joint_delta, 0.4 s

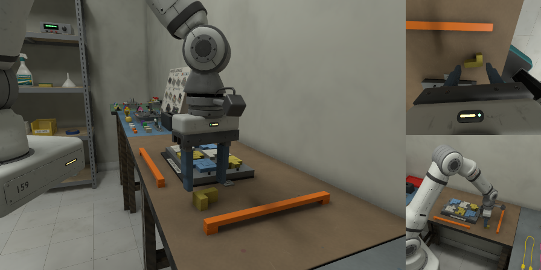R joints 6 30 112 -1 38 49, 550 -51 45, 0 -1 -100, -81 -59 0, 59. Torso joints 437. Camera 583 -454 221, -9 97 -22, 99 10 2

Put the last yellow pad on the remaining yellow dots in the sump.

R500518504500478500487
